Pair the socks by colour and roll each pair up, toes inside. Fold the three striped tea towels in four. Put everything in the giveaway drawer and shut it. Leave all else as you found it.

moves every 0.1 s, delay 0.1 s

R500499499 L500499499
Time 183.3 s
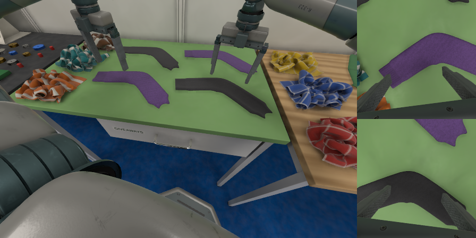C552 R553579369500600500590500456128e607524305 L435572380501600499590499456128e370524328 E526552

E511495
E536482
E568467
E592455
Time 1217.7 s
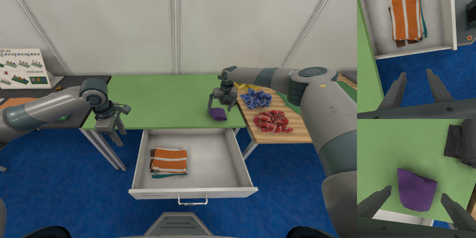C548 R569657410500600500600500509126e601558338 L437630338500600500502500400051e361576301 E500548

R501518499500499500500
R501515499
R500511499
R501507499
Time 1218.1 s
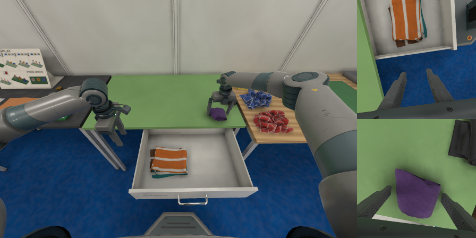C548 R569663410500600500599500510126e600562338 L437630338500600500502500400051e362576301 E500548

R500503499
hold
hold
R500499498500499500487
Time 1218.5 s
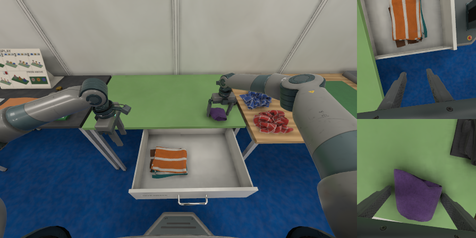C548 R569664411500600500599500510126e599563338 L437630338500600500502500400051e362576301 E500548

hold
hold
R501499499
R501499499500500500487
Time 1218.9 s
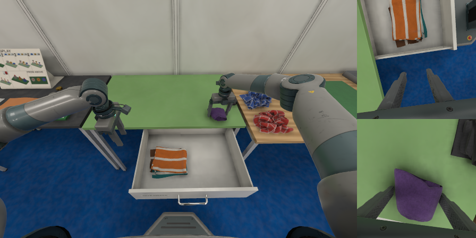C548 R569664410500600500599500511113e599563338 L437630338500600500502500400051e362576301 E500548

hold
hold
R500499499501500500490
R500499499501500500490
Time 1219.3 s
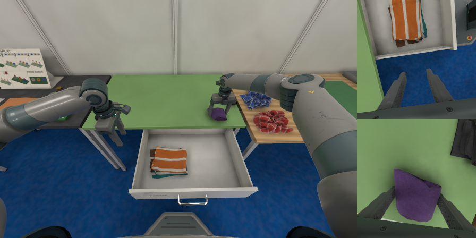C548 R569665410500600500599500511090e599563338 L437630338500600500502500400051e362576301 E500548

hold
hold
hold
R501499498500500500493
hold
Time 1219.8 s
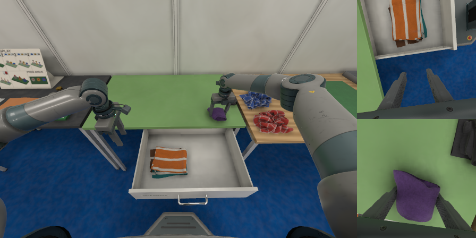C548 R569665411500600500599500511083e600563338 L437630338500600500502500400051e362576301 E500548

hold
hold
R500499499500501500492
hold
hold
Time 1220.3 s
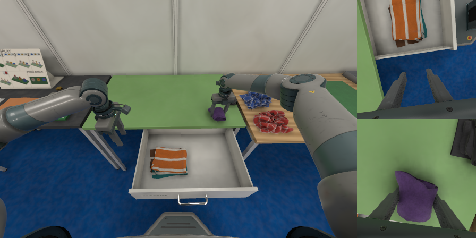C548 R569665410500600500599500511075e600563338 L437630338500600500502500400051e362576301 E500548

R500499499500500500500
R500499499500500500492
hold
hold
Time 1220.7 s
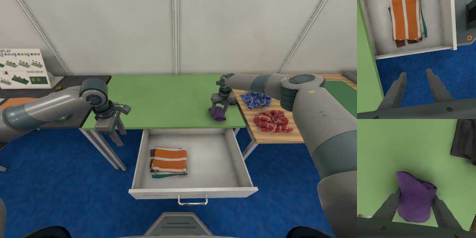C548 R569665411500600500599500511067e599563338 L437630338500600500502500400051e362576301 E500548

R500499498500500500492
hold
R501499498500500500493
hold
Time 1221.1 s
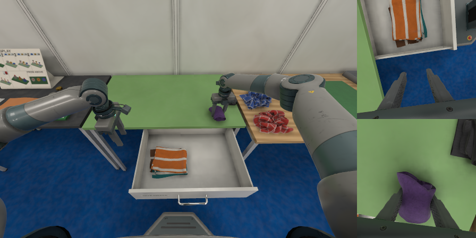C548 R569665410500600500599500511053e599563338 L437630338500600500502500400051e362576301 E500548

R501499499500500500490
R500499499500500500490
R500499499500500500503
hold
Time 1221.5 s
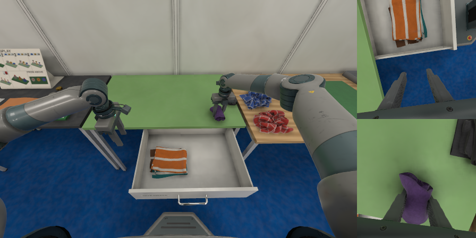C548 R569665410500600500599500511043e599563338 L437630338500600500502500400051e362576301 E500548

hold
hold
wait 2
R500499498500499500493
R500499498500499500490
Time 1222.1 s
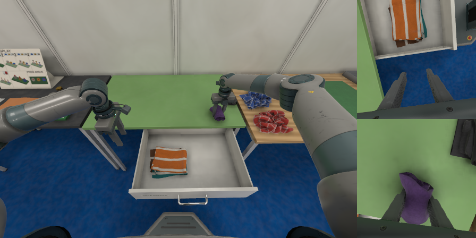C548 R569665410500600500599500511045e599563338 L437630338500600500502500400051e362576301 E500548

hold
R500498498501500501493
hold
hold
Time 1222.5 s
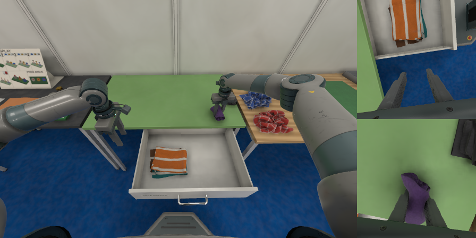C548 R569664410500600500599500511032e600563338 L437630338500600500502500400051e362576301 E500548

hold
hold
R500498499
R500496499
R501493498
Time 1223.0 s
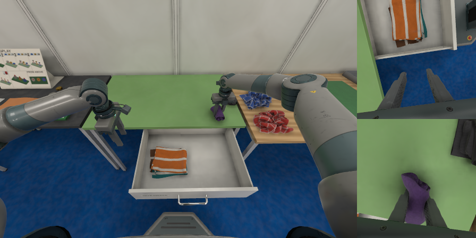C548 R569664410500600500599500511032e600562338 L437630338500600500502500400051e362576301 E500548

R501489498
R501485497
R500482497
R500478496
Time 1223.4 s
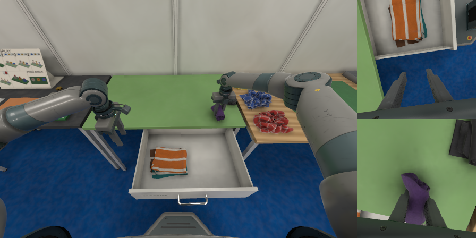C548 R569660410500600501599500511031e602560337 L437630338500600500502500400051e362576301 E500548

R500477496e502485500
R500482496
hold
hold
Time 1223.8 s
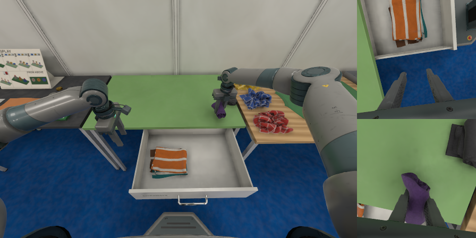C548 R569655409500600501599500511031e604556337 L437630338500600500502500400051e362577301 E500548

R501498499
hold
hold
hold
hold
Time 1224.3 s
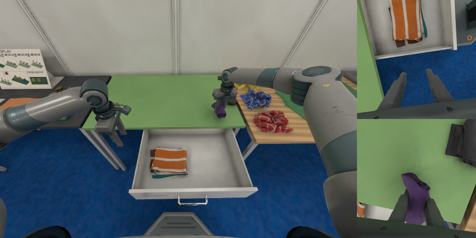C548 R569655409500600500599500511031e604556337 L437631338500600500502500400051e362577301 E500548

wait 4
R500496484
R501493470
R502492459500501500500
R502493454
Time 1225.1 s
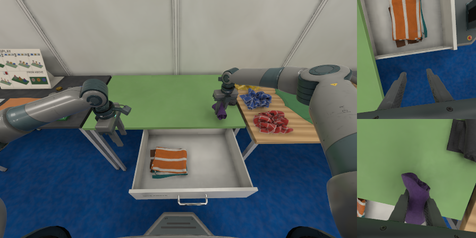C548 R569654402500600501599500511031e610553334 L437631338500600500502500400051e362577301 E500548

R501495453499501500500e527486486 Le501501502
R501497453499501500500e524486486
R501500452499501499500
R501502450499502498500
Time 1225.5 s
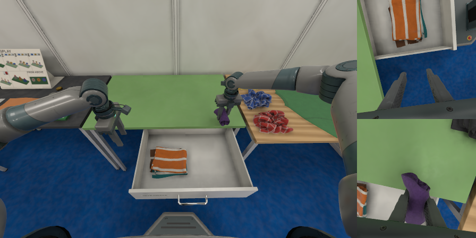C548 R570652388500600501600500510031e619547329 L437630338500600500502500400051e361576301 E500548

R501506449
R501511448499501498500
R501515448499501498500e513502491
R501519448499501498500e511505492
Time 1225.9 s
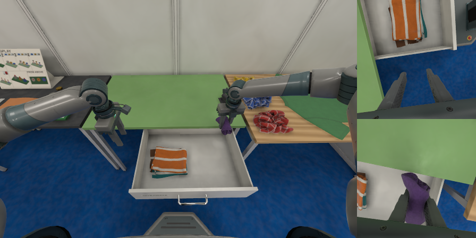C548 R570655374503600500600497509031e624546326 L437630338500600500502500400051e361576301 E500548

R501521449500501498500e514516490
R501523451500501498500e514523489
R501524454500502497500
R500525458
